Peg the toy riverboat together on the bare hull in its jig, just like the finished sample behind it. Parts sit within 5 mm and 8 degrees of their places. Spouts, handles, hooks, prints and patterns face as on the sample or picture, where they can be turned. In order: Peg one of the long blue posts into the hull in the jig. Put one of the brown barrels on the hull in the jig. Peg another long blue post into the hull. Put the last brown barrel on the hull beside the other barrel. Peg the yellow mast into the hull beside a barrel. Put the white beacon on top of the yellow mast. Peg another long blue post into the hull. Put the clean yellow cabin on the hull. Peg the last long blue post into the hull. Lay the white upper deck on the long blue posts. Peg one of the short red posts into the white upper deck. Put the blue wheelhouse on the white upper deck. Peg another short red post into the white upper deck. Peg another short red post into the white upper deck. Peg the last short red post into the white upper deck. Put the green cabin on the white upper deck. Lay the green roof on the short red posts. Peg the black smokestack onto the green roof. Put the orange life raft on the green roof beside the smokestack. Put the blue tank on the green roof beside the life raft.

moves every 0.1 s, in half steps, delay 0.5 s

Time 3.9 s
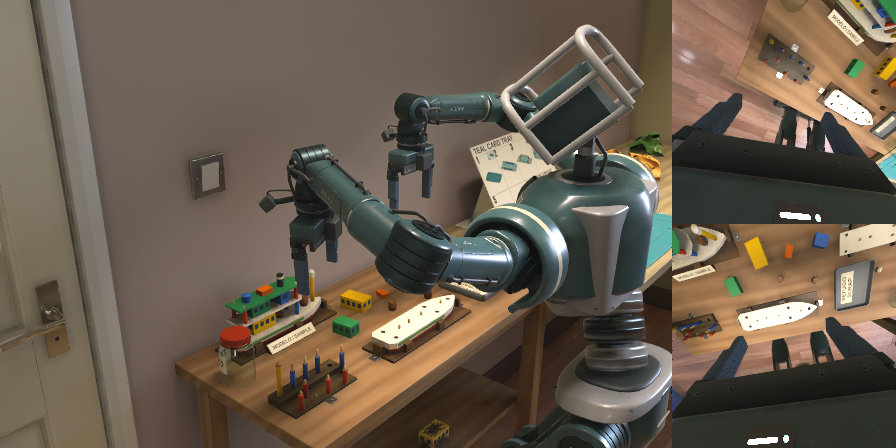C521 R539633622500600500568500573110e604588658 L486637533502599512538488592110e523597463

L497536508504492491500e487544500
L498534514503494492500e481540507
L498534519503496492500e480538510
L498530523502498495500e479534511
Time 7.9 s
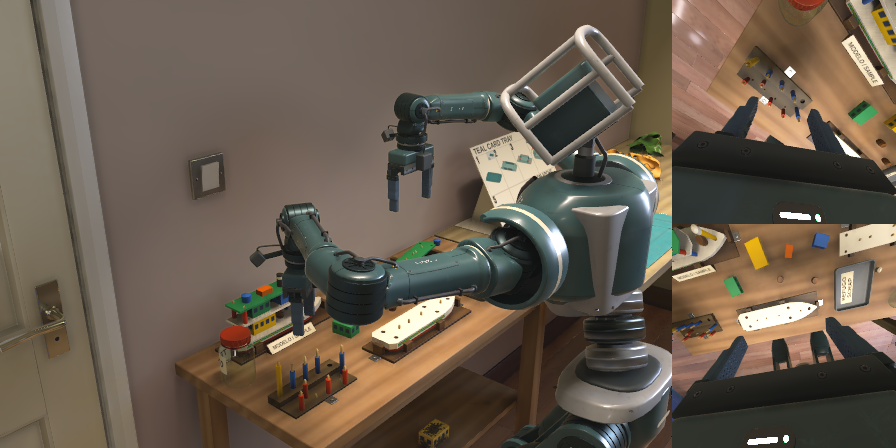C521 R539633622500600500568500573110e604587658 L479671550500600500523500597060e503616479

L500522500
L500516500
L500510500
hold
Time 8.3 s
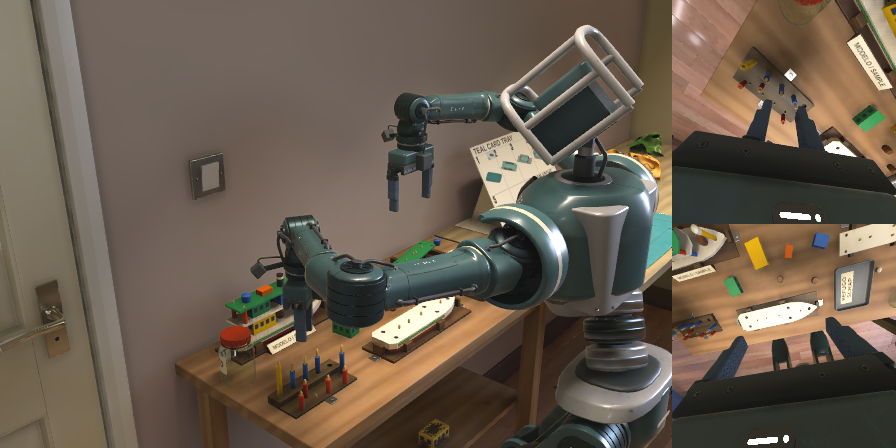C521 R539633621500600500568500573110e604587658 L479677550500600500523500597026e503617480

hold
hold
hold
L499506498
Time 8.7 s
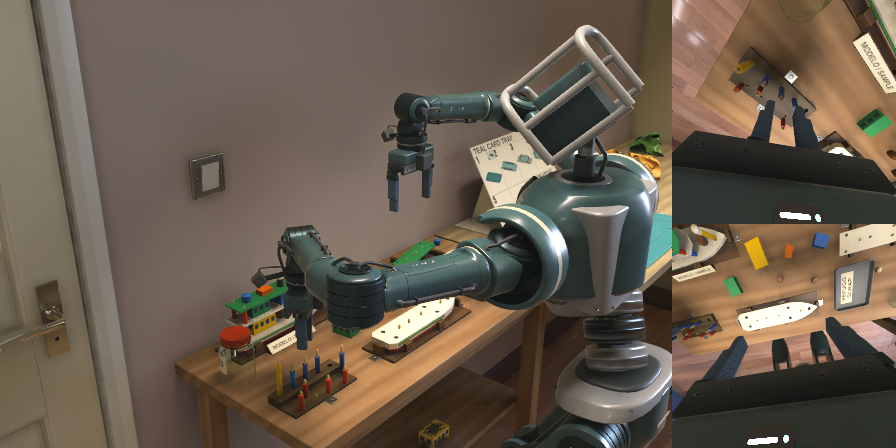C521 R539633622500600500568500573110e604587658 L479681550500600500523500597026e503617480

L500516496500498500500
L500532496e500500500
L500544496e499498503
L499548498e496502506
L500546500e495508507
L500536500
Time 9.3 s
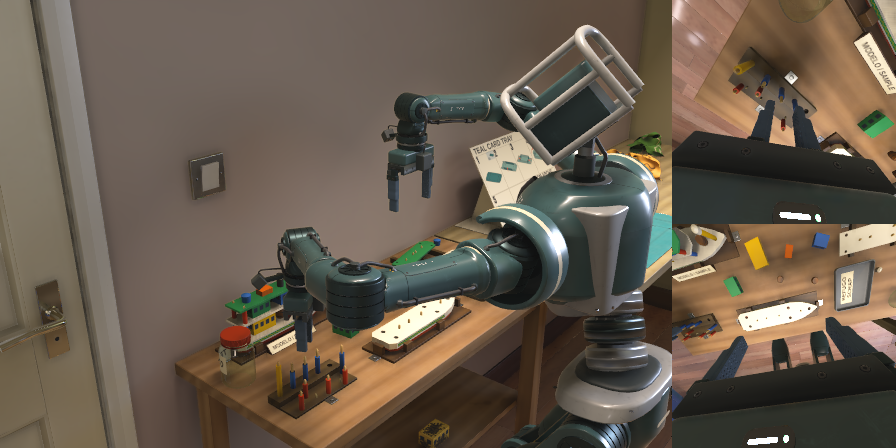C521 R539633622500600500568500573110e604587658 L479682550500600500522500598026e503618480

L500522500
L502512499
L500504500
hold
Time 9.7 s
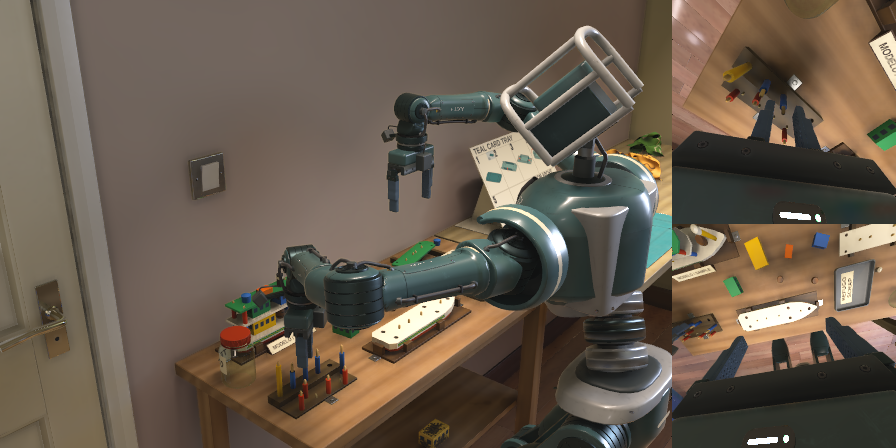C521 R539632622500600500568500573110e604587658 L479692549500600500522500598026e502618481

L500498500500500500473
hold
L500500500
hold
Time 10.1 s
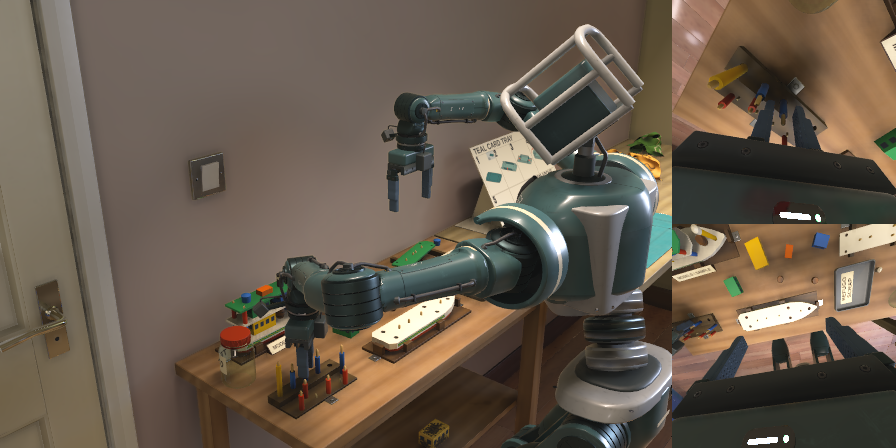C521 R539633621500600500568499573110e604587658 L479696549500600500522500598026e502619481

hold
hold
hold
hold
R500494500500500500460 L500488500
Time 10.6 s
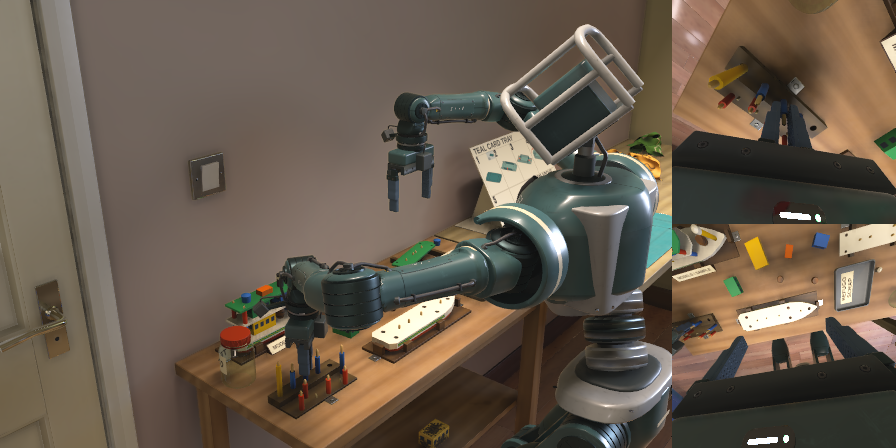C521 R539633622500600500568500573110e604587658 L479696549500600500522500598009e502619481

R498492501500500500460 L500472500
R496500502500500500460 L501448502
R494516505500500500460 L505428506500502500500
R491538509500500500460 L516420514500506500500
R490556512500500500460 L529422526499510498500
R490566512500500500464 L544440538497516499500
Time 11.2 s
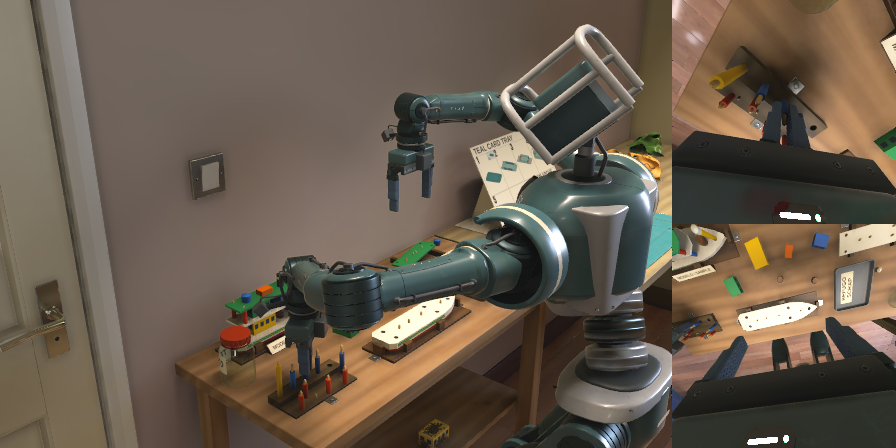C521 R539632622500600500568500573105e604587658 L479694549500600500522500598009e502619481

R489570510 L554460549498520501500e484472535
R489576510 L567480560500524500500e480470548
R489576510 L574498566502526499500e478474558
R490578512 L578514568500528500500
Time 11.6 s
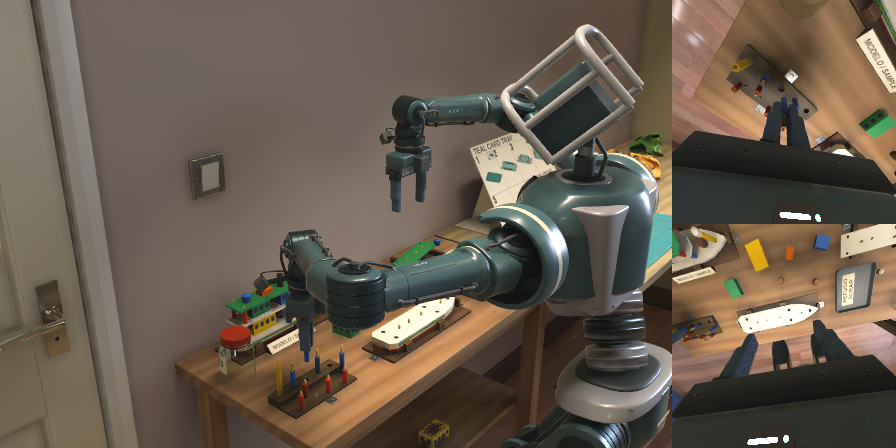C521 R537637623500600500568499573069e603590659 L481678552499600501525500597009e503616481

R490580512 L575524567500528500500
R488580511 L573528568502526499500
R488580511500502500500 L571532565501526497500
R489580510 L563536558502522499500e490498586
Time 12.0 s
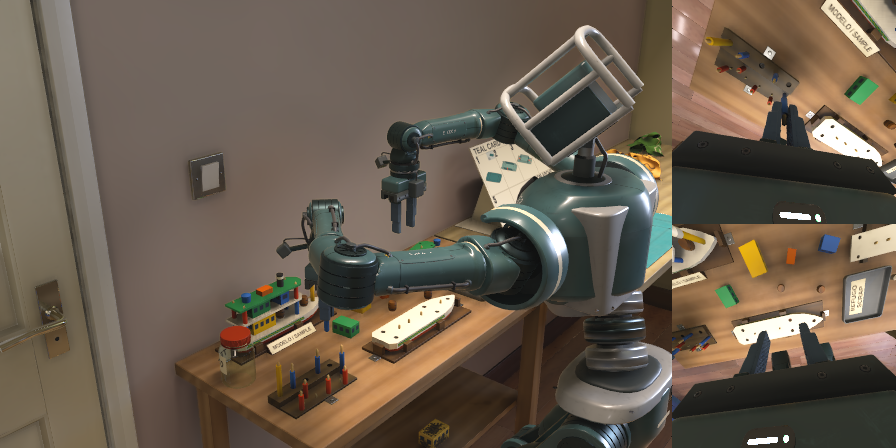C521 R535653625500600500568499573037e601598661 L494670564499600500540501592009e498610491

R489580510 L551538546502518499500e494500568
R491572509 L532534527502512499500e497506542
R493560508 L513528512
R496540505 L504514503
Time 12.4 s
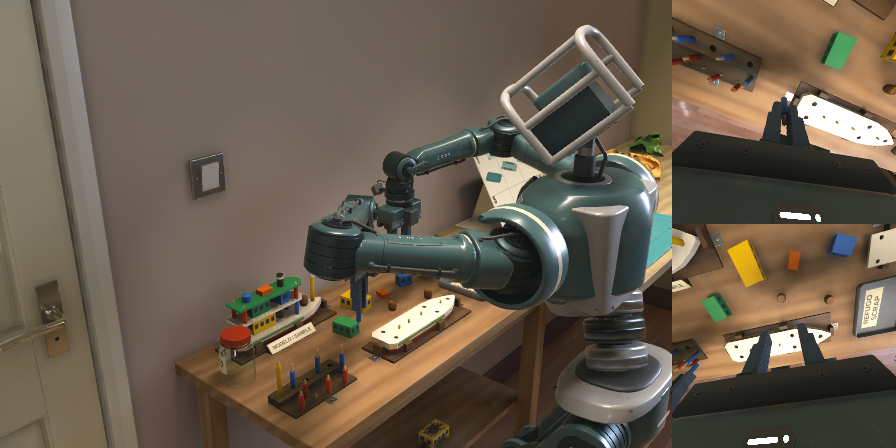C521 R532671627500600500568500573037e598608662 L511675579499600500558501581009e494608510

R498524501 L500504500500500500500
R500510500
hold
R500500500
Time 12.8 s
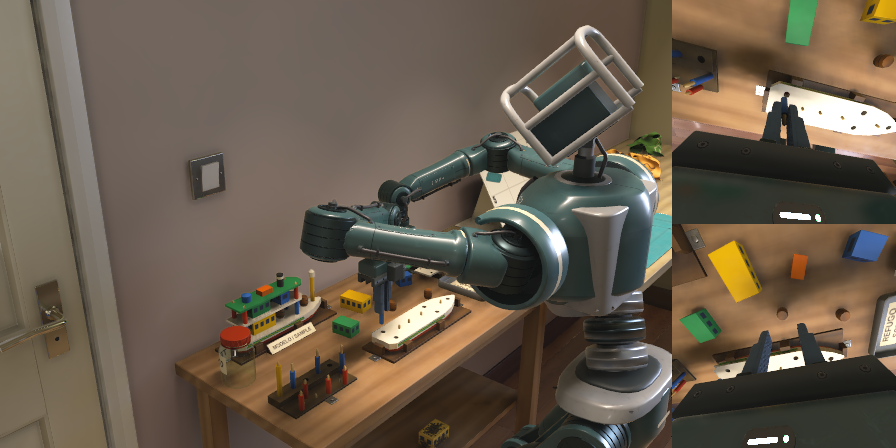C521 R530688630501600500569500573037e596617662 L520683587499600501568500574009e493609521

hold
hold
R500510500 L500508500
R499520498501500502500 L498518501500502500500
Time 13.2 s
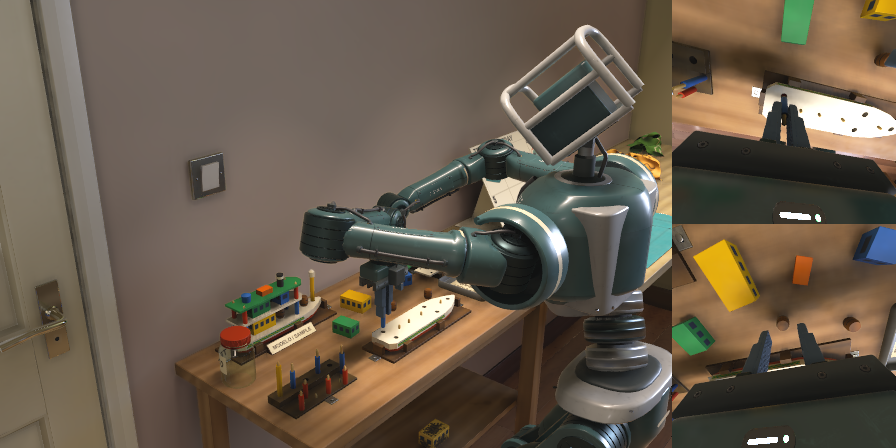C521 R530693630500600500569500573037e596618662 L521684587500600501568500574009e493609521

R499534498 L498520501
R499544498 L500518500
R500540500 L500518500
R500526500 L500520500
R500512500 L500522500
L500522500
